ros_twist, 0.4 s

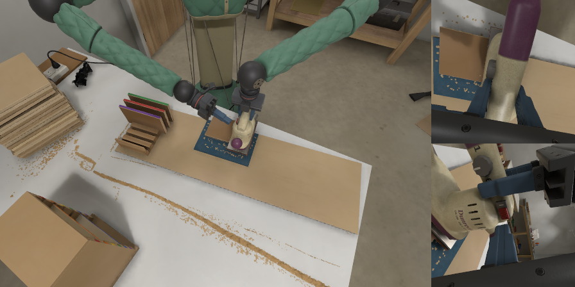R 814 -10 972, 60 77 -22, 14 18 97, 0. L 788 64 960, 1 1 -100, 42 91 1, 34. Base. Camera 1306 -76 1669, -49 1 -87, 8 100 -3

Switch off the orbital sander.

right_twist: {linear: {x: 0.000, y: 0.003, z: -0.001}, angular: {x: 0.00, y: 0.00, z: 0.00}}
right_gripper: {position: 0.000}
left_twist: {linear: {x: 0.000, y: 0.000, z: 0.000}, angular: {x: 0.00, y: 0.00, z: 0.00}}
left_gripper: {position: 0.024}
cmd_vel: {linear: {x: 0.000, y: 0.000}, angular: {z: 0.000}}
